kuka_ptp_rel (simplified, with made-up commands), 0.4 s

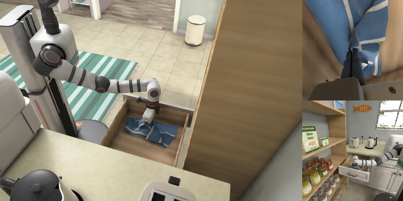R joints 49 -10 44 -17 -98 19, 544 -180 765, -4 -19 -98, -21 -96 19, 2. Torso joints 697. Camera 581 -949 1699, -4 71 -70, 100 8 3

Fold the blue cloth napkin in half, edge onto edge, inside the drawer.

PTP_REL {A1 0.06, A2 0.01, A3 -0.09, A4 0.04, A5 -0.02, A6 0.00}
GRIP(40.3)
